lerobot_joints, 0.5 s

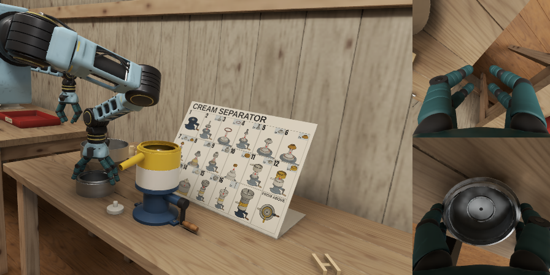R joints 73 19 -113 99 67 -66 148, 357 -27 48, 0 0 -100, 51 -86 0, 112, tips 19 -71 129, 19 72 128, -19 71 128, -19 -73 127. L joints 68 63 -78 72 -97 80 140, 515 446 164, 0 0 -100, -65 76 0, 26, tips 19 21 131, 19 -21 131, -19 -21 131, -19 21 131. Torso joints 744. Base. Camera -246 -964 473, 78 59 -22, 62 -78 9
{"right_j1.pos": 73.0, "right_j2.pos": 19.0, "right_j3.pos": -113.0, "right_j4.pos": 99.5, "right_j5.pos": 67.4, "right_j6.pos": -65.8, "right_j7.pos": 148.3, "right_grip.pos": 100, "right_thumb_x.pos": 19.0, "right_thumb_y.pos": -71.2, "right_thumb_z.pos": 128.8, "right_index_x.pos": 18.6, "right_index_y.pos": 71.9, "right_index_z.pos": 127.8, "right_middle_x.pos": -18.6, "right_middle_y.pos": 71.2, "right_middle_z.pos": 128.4, "right_ring_x.pos": -18.6, "right_ring_y.pos": -72.6, "right_ring_z.pos": 127.5, "left_j1.pos": 68.5, "left_j2.pos": 62.5, "left_j3.pos": -78.3, "left_j4.pos": 72.3, "left_j5.pos": -97.1, "left_j6.pos": 79.6, "left_j7.pos": 139.6, "left_grip.pos": 23, "left_thumb_x.pos": 18.9, "left_thumb_y.pos": 20.9, "left_thumb_z.pos": 130.6, "left_index_x.pos": 18.6, "left_index_y.pos": -21.3, "left_index_z.pos": 131.2, "left_middle_x.pos": -18.6, "left_middle_y.pos": -21.3, "left_middle_z.pos": 131.2, "left_ring_x.pos": -18.6, "left_ring_y.pos": 21.1, "left_ring_z.pos": 131.3, "t1.pos": 744.2, "forward.pos": 0.0, "left.pos": 0.0, "turn_left.pos": 0.0}

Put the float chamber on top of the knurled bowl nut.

{"right_j1.pos": 73.9, "right_j2.pos": 19.6, "right_j3.pos": -112.4, "right_j4.pos": 101.0, "right_j5.pos": 68.1, "right_j6.pos": -66.8, "right_j7.pos": 148.7, "right_grip.pos": 96, "right_thumb_x.pos": 18.6, "right_thumb_y.pos": -40.9, "right_thumb_z.pos": 134.8, "right_index_x.pos": 18.6, "right_index_y.pos": 27.1, "right_index_z.pos": 135.0, "right_middle_x.pos": -18.6, "right_middle_y.pos": 24.0, "right_middle_z.pos": 134.5, "right_ring_x.pos": -18.6, "right_ring_y.pos": -27.7, "right_ring_z.pos": 134.6, "left_j1.pos": 68.5, "left_j2.pos": 62.5, "left_j3.pos": -78.3, "left_j4.pos": 72.3, "left_j5.pos": -97.1, "left_j6.pos": 79.7, "left_j7.pos": 139.6, "left_grip.pos": 23, "left_thumb_x.pos": 18.9, "left_thumb_y.pos": 21.1, "left_thumb_z.pos": 130.6, "left_index_x.pos": 18.6, "left_index_y.pos": -20.6, "left_index_z.pos": 131.3, "left_middle_x.pos": -18.6, "left_middle_y.pos": -21.3, "left_middle_z.pos": 131.3, "left_ring_x.pos": -18.6, "left_ring_y.pos": 21.1, "left_ring_z.pos": 131.3, "t1.pos": 744.0, "forward.pos": 0.0, "left.pos": 0.2, "turn_left.pos": 0.0}
